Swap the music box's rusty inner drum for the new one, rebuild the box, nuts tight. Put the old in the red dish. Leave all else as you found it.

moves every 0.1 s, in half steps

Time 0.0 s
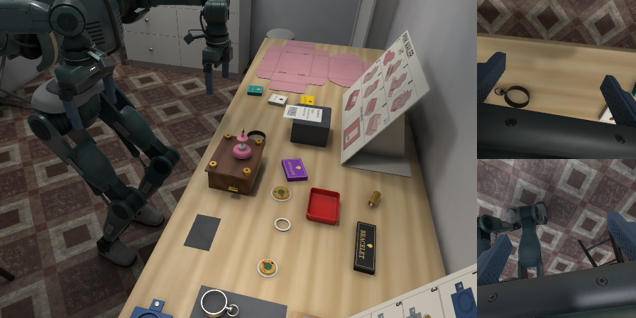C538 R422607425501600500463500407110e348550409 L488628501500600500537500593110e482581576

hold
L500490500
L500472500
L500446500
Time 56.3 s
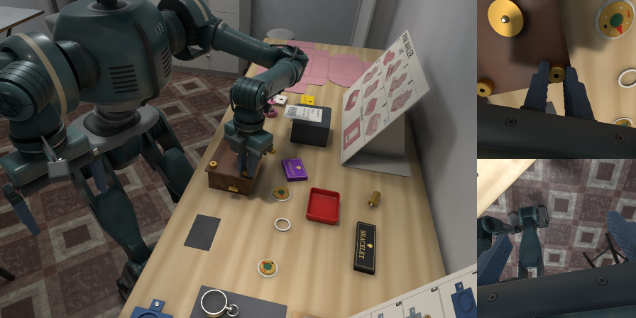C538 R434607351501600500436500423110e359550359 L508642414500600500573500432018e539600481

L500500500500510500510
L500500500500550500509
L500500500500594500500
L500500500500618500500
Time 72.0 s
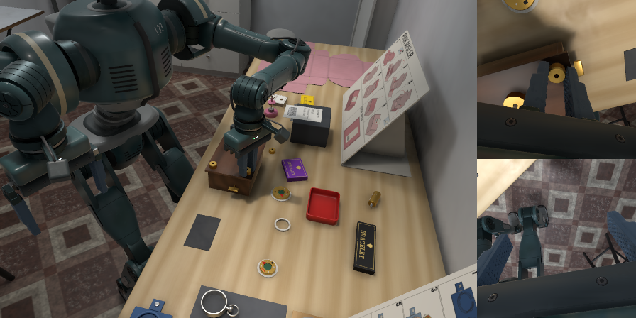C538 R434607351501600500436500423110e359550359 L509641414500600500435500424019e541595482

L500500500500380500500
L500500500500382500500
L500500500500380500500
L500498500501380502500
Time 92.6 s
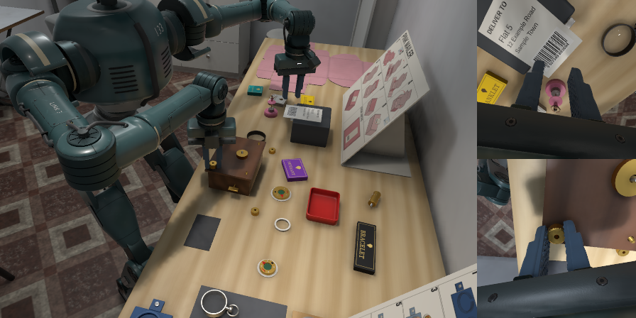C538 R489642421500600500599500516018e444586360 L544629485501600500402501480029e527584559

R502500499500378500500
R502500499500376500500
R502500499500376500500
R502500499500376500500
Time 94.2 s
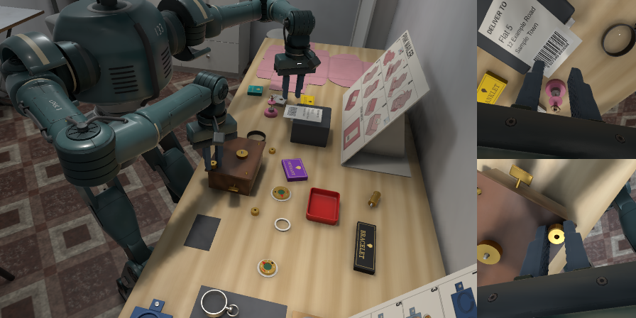C538 R489642420500600499416500446018e445584360 L544629485501600500402501480029e527584559

R501500502503376501500
R499500503501376502500
R499500503500376500500
R499500503500376500500e500492500
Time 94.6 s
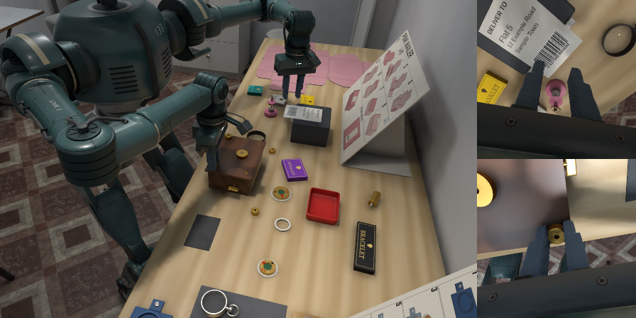C538 R489642420500600500488500401018e445584360 L544629485500600500402500480029e527584559

R499500503500376500500
R498500501501376502500 L500500500
R498500501501384502500
R500500500500426500500
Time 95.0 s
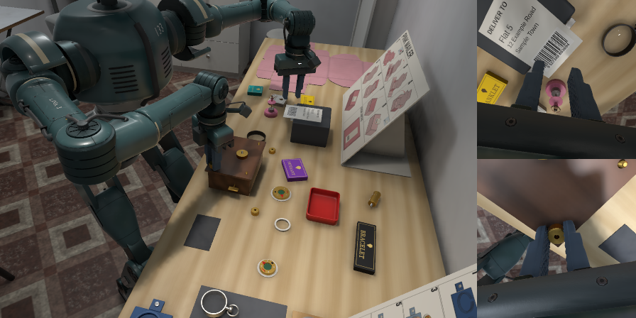C538 R489642421500600500560500420018e445583360 L544629485500600500402501480029e527584559

R500500500500470500500
hold
hold
R500500500500550500510
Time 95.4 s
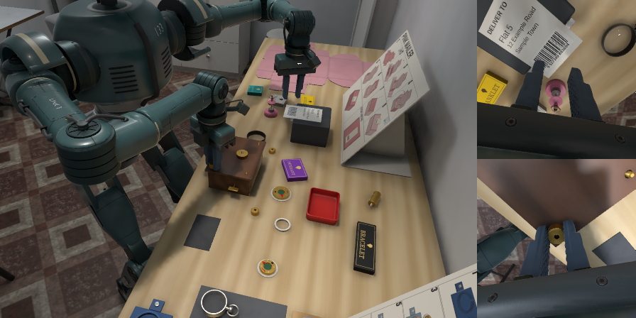C538 R489642421500600500568500427018e445583360 L544629485500600500402501480029e527584558

R500500500500600500509
R500500500500622500500
R500500500500624500500
R500500500500624500500
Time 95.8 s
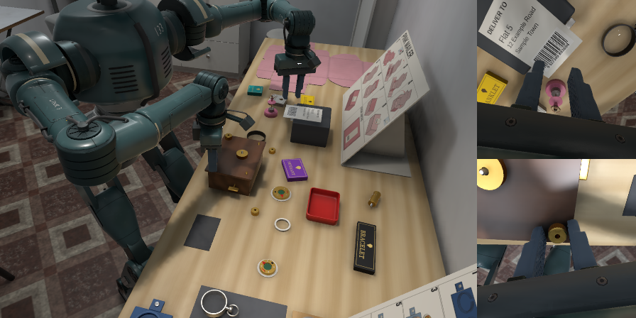C538 R489642421500600500488500401027e445583360 L544629485500600500402501480029e527584558

R499500498500624500500
R499500498500624500500e500496500
R500500500500624500500
R500500500500622500500
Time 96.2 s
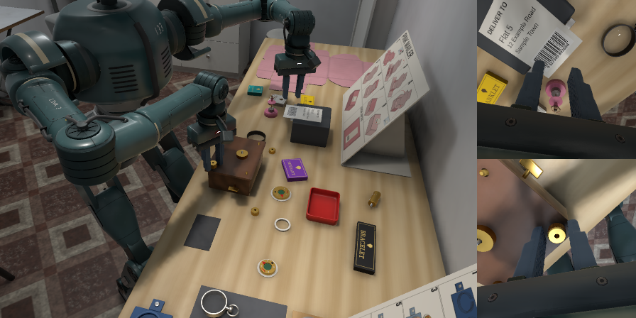C538 R489642421500600500416500446027e445583360 L544629485501600500402501480029e527583558

R500500500500622500500
R500500500500624500500
R500500500500624500500
R500500500498624501500
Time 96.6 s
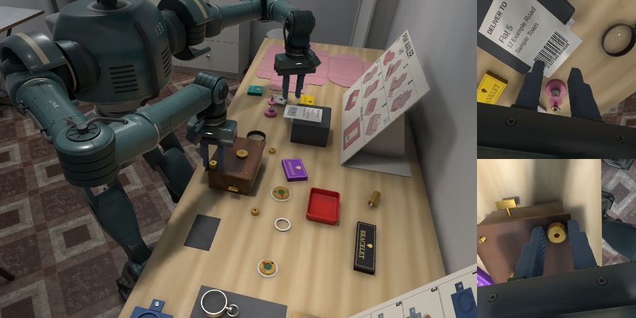C538 R489642421500600500405500531027e444584360 L544629485500600500402501480029e527584559

R500500500498624501500
R501500502500624500500
R500500500499624498500
R500500500499624498500
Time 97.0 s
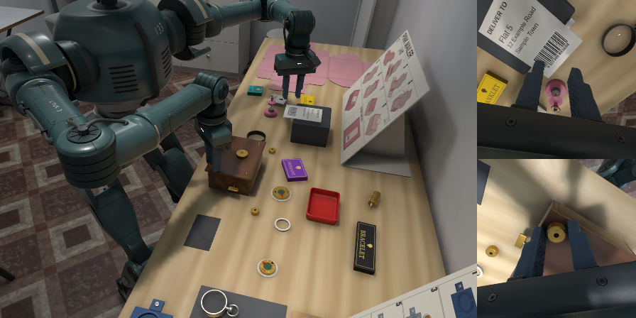C538 R489642421500600500464500593027e445585360 L544629485500600500402501480029e527584559

R500500500500624500500e500496500
R500500500500624500500
R500500500500622500500
R498500501500622500500
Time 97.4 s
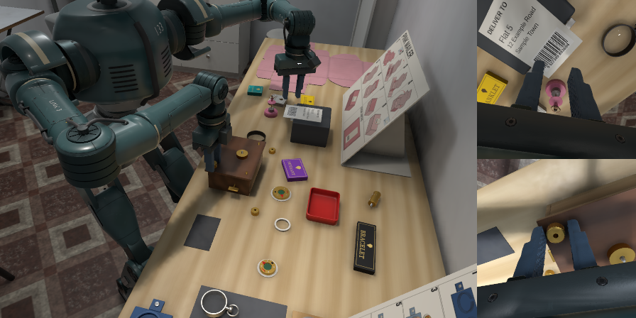C538 R489642421500600500549500587027e444584360 L544629485501600500402501480029e527583559

R500500500500624500500
R500500500500624500500
R500500500500624500500
R500500500500624500500
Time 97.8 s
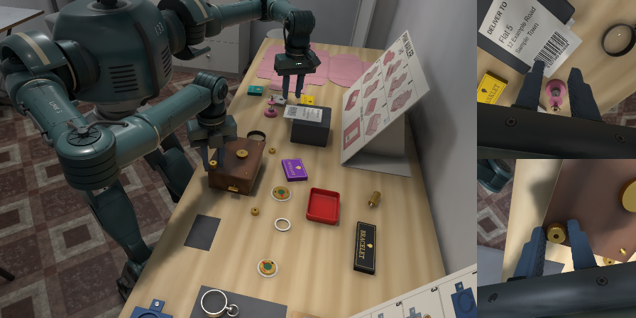C538 R489642421500600500599500516027e444585360 L544629485500600500402501480029e527583559

R500500500500608500482
R500500500500526500500
R500500500500436500500
R500500500500386500500
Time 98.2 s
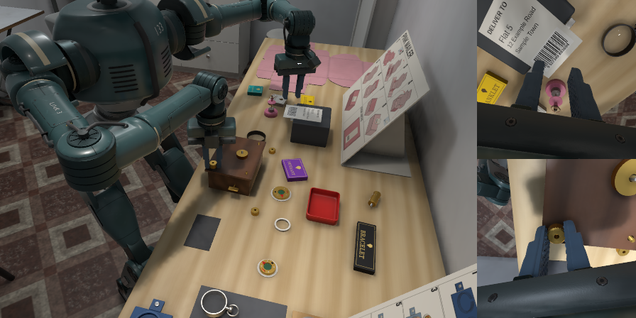C538 R489642421500600500599500516018e444586360 L544629485500600500402501480029e527583559

R502500499500376500500
R502500499500376500500
R502500499500376500500
R502500499500376500500e503486501
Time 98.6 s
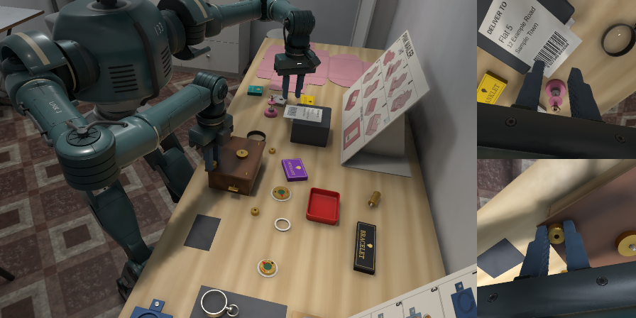C538 R489642421500600500550500587018e444586360 L544629485501600500402501480029e527583559

R502500499500376500500
R502500499500376500500
R503500501500376500500
R503500501500378500500
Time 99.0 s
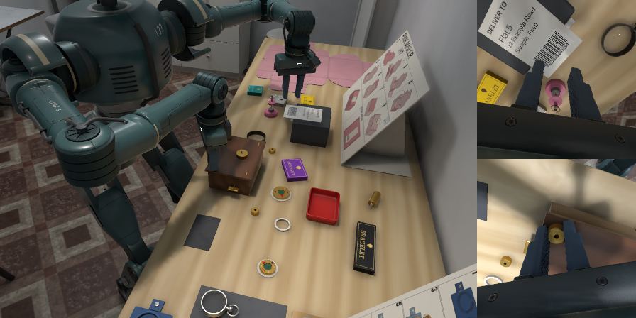C538 R489641420500600500464500593018e444584360 L544629485500600500402501480029e527584558

R503500501500378500500
R503500501500376500500
R503500501500376500500
R503500501500376500500
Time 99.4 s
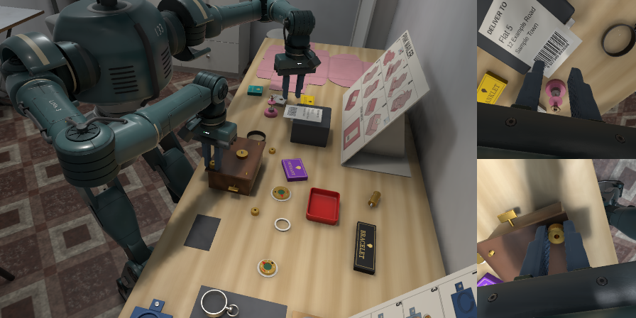C538 R489641420500600500405500532018e444584360 L544629485501600500402501480029e527584558

R501500502500376500500
R501500504500376500500
R501500502501376502500
R501500502501376502500e503492501
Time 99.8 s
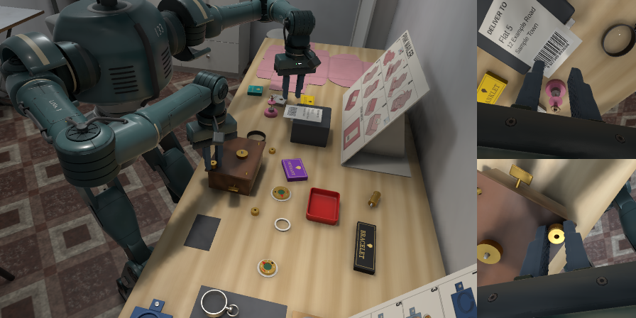C538 R489641420500600500415500447018e445584360 L544629485500600500402501480029e527584558

R501500502501376502500
R499500503501376502500
R499500503501376502500
R499500503501376502500
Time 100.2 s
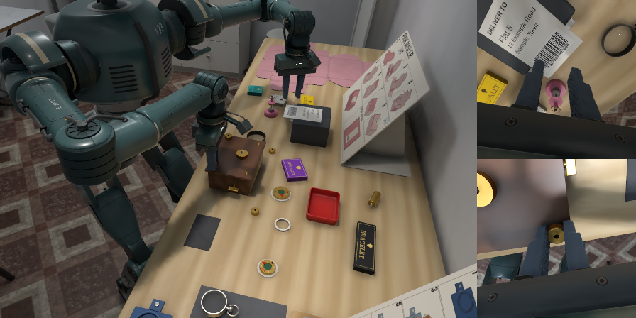C538 R489641420500600500488500401018e445583360 L544629485500600500402501480029e527583559

R499500503501376502500
R498500501501376502500
R498500501501384502500
R500500500501426502500
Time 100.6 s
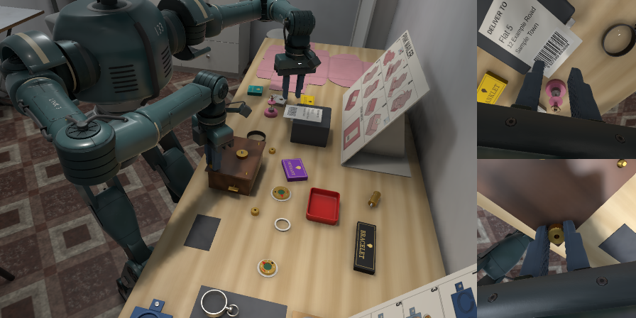C538 R489641421500600500565500424018e445583360 L544629485500600500402500480029e527583559

R500500500500470500500
hold
hold
R500500500500550500510
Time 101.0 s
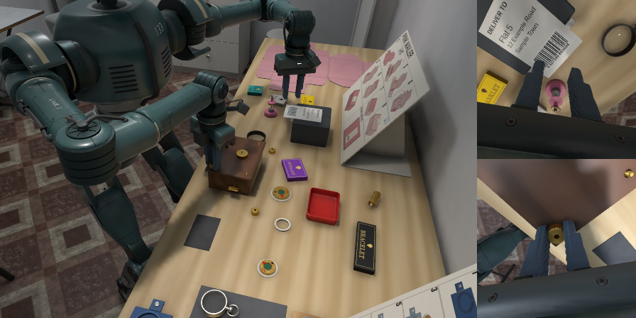C538 R489641421500600500568500426018e445583360 L544629485500600500402501480029e527583559

R500500500500600500509
R500500500500622500500
R500500500500622500500e502496499
R500500500500624500500
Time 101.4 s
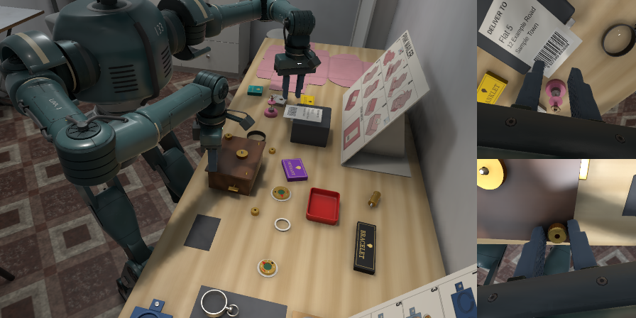C538 R489641421500600500488500401027e445583360 L544629485500600500402501480029e527583559

R500500500500624500500
R500500500500624500500
R500500500500624500500
R500500500500624500500
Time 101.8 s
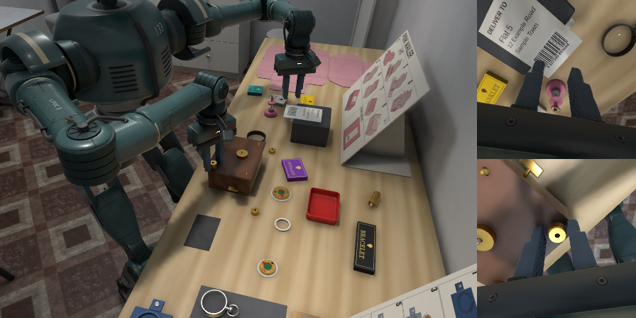C538 R489641421500600500416500447027e445583360 L544629485500600500402501480029e527583559

R500500500500624500500
R499500498500624500500
R500500500500622500500
R500500500498622501500e503494501
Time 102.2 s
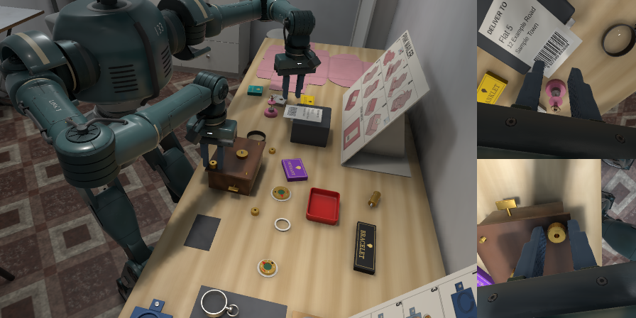C538 R489641421500600500405500531027e444584360 L544629485500600500402501480029e527583559

R500500500498624501500
R500500500500624500500
R500500500499624498500
R500500500500624500500
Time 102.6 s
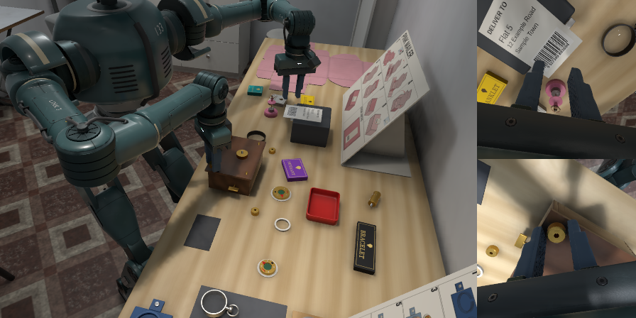C538 R489641421500600500464500593027e444584360 L544629485500600500402501480029e527584559

R500500500500624500500
R500500500500624500500
R500500500498624501500
R500500500500622500500
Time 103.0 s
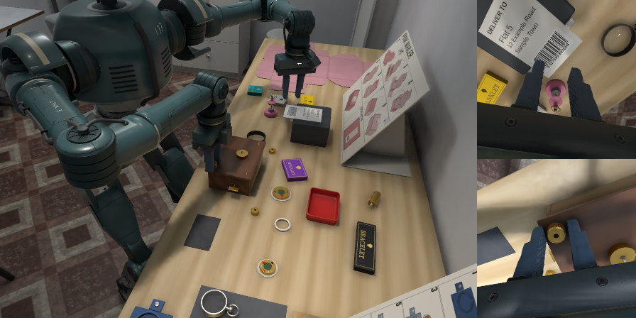C538 R489641420500600500540500592027e445585360 L544629485500600500402501480029e527584559

R500500500500622500500
R500500500500624500500
R501500502500624500500
R501500502500624500500
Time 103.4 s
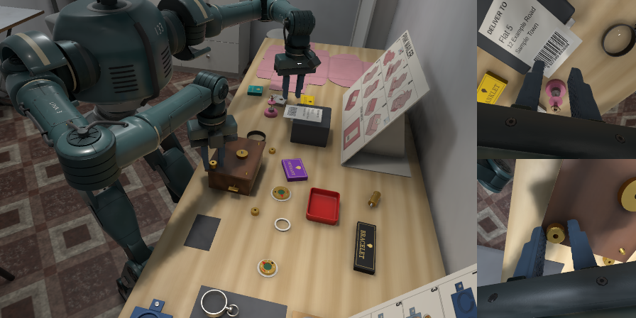C538 R489641421500600500596500527027e444586360 L544629485500600500402501480029e527584559

R500500500498608501482e503494501
R499500498498526501500
R500500500500436500500
R500498500502386499500
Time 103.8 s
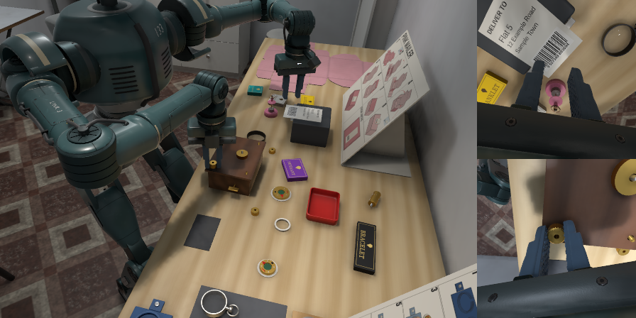C538 R489641421500600500599500516018e445585360 L544629485500600500402500480029e527584558

R500500500502376499500
R502500499500376500500
R502498499500376500500
R502500499500376500500
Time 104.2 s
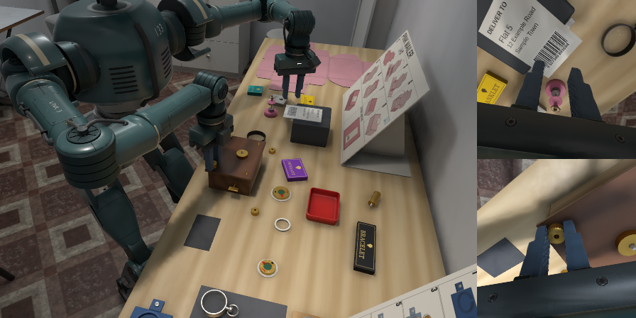C538 R489641420500600500550500587018e444585360 L544629485501600500402501480029e527584558

R503500501500376500500
R501500502500376500500
R501500502500376500500
R501500502501376502500
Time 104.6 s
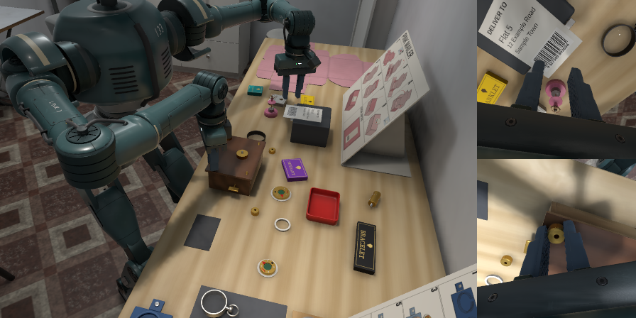C538 R489641420500600500475500597018e444585360 L544629485500600500402501480029e527584558

R501500502501376502500e503488501
R501500502500376500500
R501500502502376499500
R501500502503376501500
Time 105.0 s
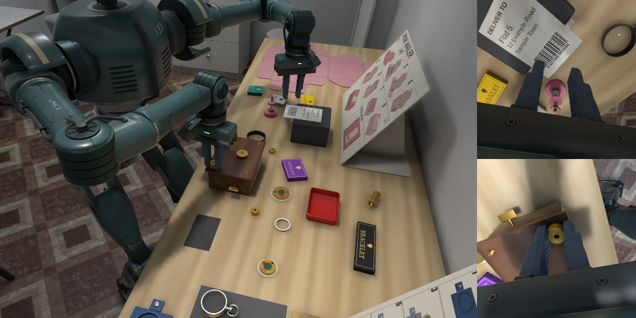C538 R489641420500600500405500531018e444583360 L544629485501600500402501480029e527584558

R501500502501376502500
R501500502500376500500
R501500502501376502500
R499500503501376502500
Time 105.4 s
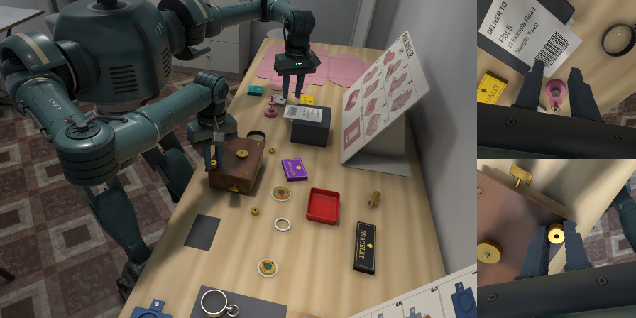C538 R489641420500600500416500446018e445583360 L544629485500600500402501480029e527584558

R499500503500376500500
R499500503501376502500
R499500503501376502500
R499500503501376502500
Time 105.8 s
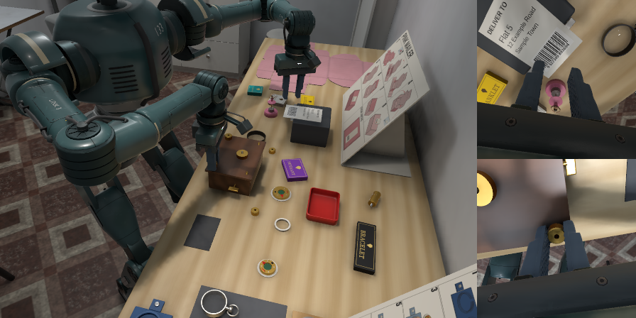C538 R489641420500600500488500401018e445583360 L544629485500600500402501480029e527584559

R499500503501376502500
R499500503501376502500
R499500503501384502500
R499500503500426500500
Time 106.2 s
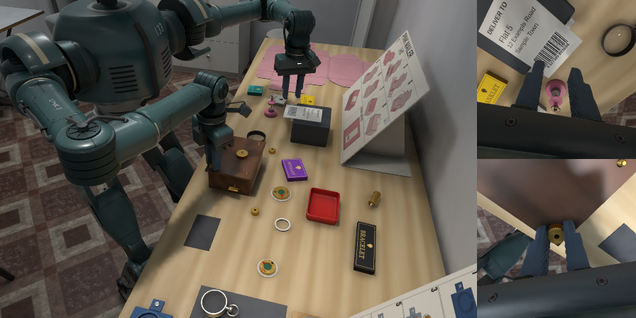C538 R489641420500600500565500424018e445583360 L544629485500600500402501480029e527584559

R498500501500470500500
hold
hold
R500500500500548500510e500492500
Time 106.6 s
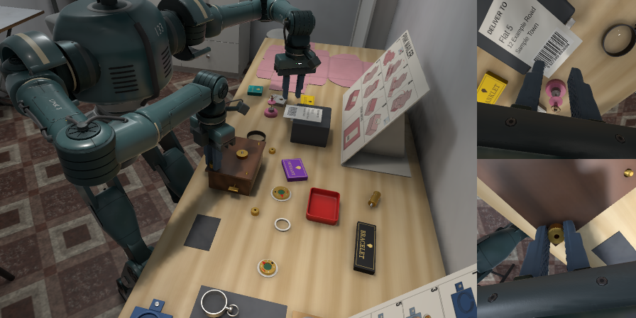C538 R489641420500600500568499427018e445583360 L544629485500600500402500480029e527584559

R500500500500596500509
R500500500500618500500
R500500500500618500500
R500498500500618500500
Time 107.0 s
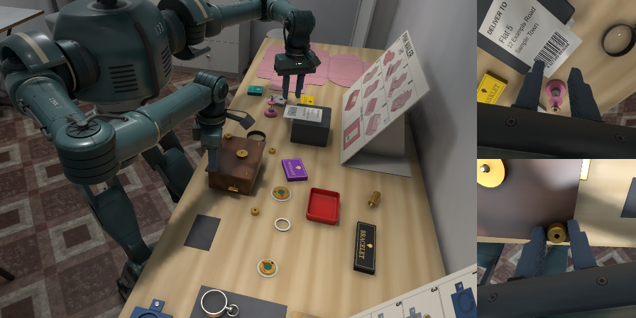C538 R489641420500600500492500400027e445583360 L544629485500600500402501480029e527583559

R500500500500618500500
R500500500500618500500
R500500500500618500500
R500500500500620500500
